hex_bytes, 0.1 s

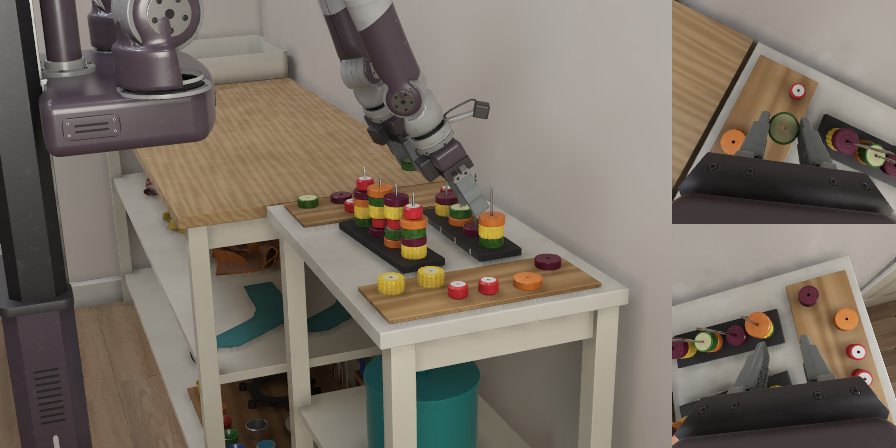R 205 523 1598, 49 86 13, 25 1 -97, 45. L 129 543 1932, 42 86 28, 56 0 -83, 40. Base. Camera 638, -1 33 94, 100 4 0

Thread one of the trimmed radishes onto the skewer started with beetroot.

78D8E17ED79F8058B786C80D8E775F7A380A8A998D800800800
